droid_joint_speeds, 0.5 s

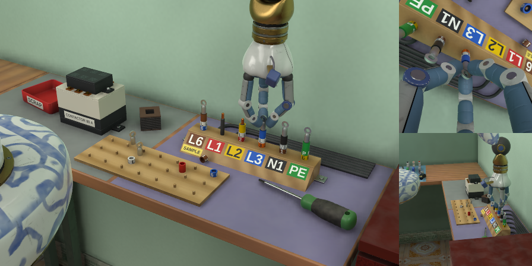R joints 14 51 3 84 -4 45 -106, 588 -111 808, 0 0 -100, -12 99 0, 8, tips 0 -12 147, 10 6 147, -10 6 147. Torso joints 519. Base. Camera -151 -544 1243, 69 54 -48, 62 -78 1

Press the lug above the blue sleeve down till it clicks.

[0.01, -0.10, 0.01, 0.01, 0.00, 0.09, 0.00, 0.86, 0.000, -0.011, -0.001, 0.008, 0.007, -0.001, -0.008, 0.005, 0.000, 0.000, 0.000, 0.000, 0.000]
